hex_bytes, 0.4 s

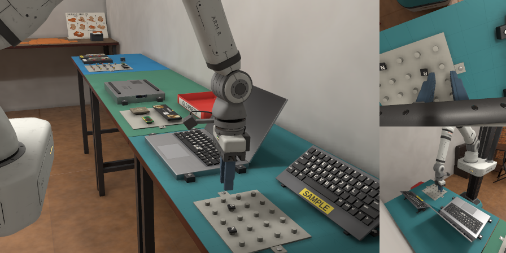R 88 400 793, 0 100 0, -15 0 99, 26. Base. Camera 1256, 0 32 95, 100 -1 0

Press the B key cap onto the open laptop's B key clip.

7D866B94F7ED7FE851C37800800800
